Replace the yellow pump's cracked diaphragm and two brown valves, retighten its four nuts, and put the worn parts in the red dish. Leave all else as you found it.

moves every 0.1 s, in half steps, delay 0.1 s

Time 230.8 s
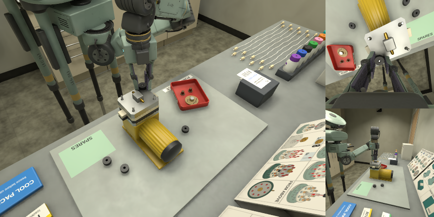C547 R485599366500600500400500493023e518580439

R499500504502534501500
hold
hold
R500500500500500500500
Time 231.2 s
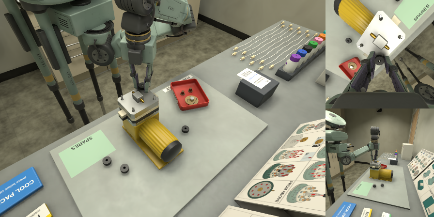C547 R485599366500600500402500517023e519581438

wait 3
R499500502500452500510
R499500502502402501506e476448540
R499500502500376500500
R500500500500372500500
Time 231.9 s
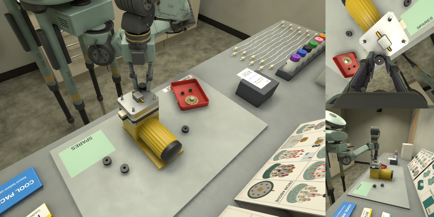C547 R485599366500600501403500475030e515573444

R502500501500372500500e474454531
R502500501500374500500e489482513
R500500500500374500500e502502501
R501500498500370500500e503506497
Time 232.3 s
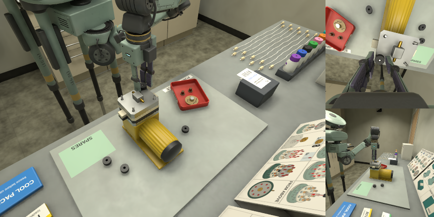C547 R485599367500600500459500409030e512567447

R501498498500372500500e503504499
R502500501501372498500e502502501
R502500501501372498500e499500502
R500500500501372498500e499498504
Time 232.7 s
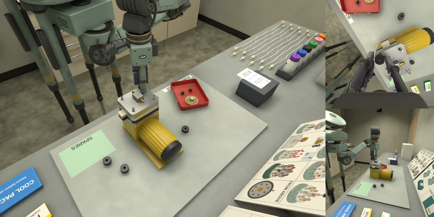C547 R485599366500600500546500411030e512567447

R500500500500374500500e498496506
R499500502500392500489e502502501
R499500502500472500500
R500500500500562500500
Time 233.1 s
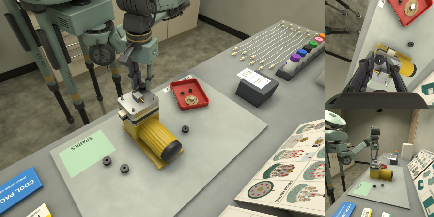C547 R485599367500600500595500470026e512568447

R499500497500616500500
R498500499499626502500e525546469
R498500499499628502500e509518488
R498500499499630502490e500500500
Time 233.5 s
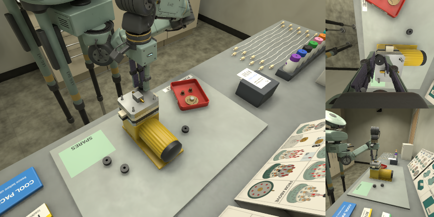C547 R485599366500600500548500412024e517577441

R498500499500628500500e499498502
R496500500500630500500e499498502
R496500500500628500500e500500500
R497500501501630503500e500500500
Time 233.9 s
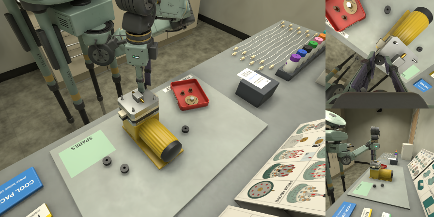C547 R485599366501600500462500407024e517577441

R497500503502630501500e501502498
R497500503502628501500e501502498
R497500503502632501500e510522485
R499500504502614501510e510522485
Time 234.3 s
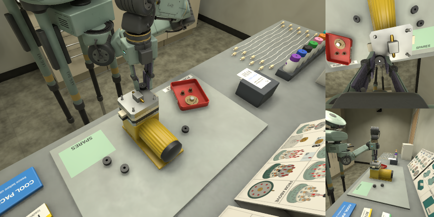C547 R485599366500600500404500471024e518578440

R499500504502532501506
R499500502500438500500e478454535
R500500500500384500500
R500500500500372500500
